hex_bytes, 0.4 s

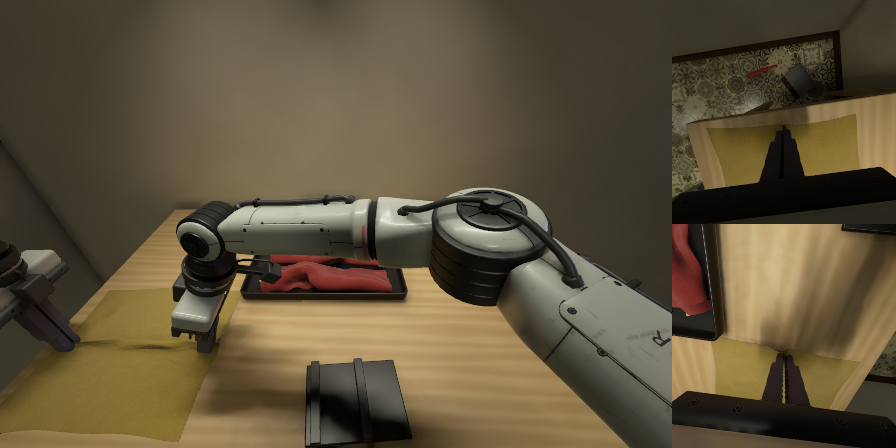R -233 437 262, -30 95 0, 1 0 -100, 5. L -489 440 265, 0 100 0, -2 0 100, 2. Base. Head 0 34. Camera 453, 0 56 83, 100 0 0

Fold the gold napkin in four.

7F57FE7C1800800800FFC7F67FF7C0800800800FFD800800800800800
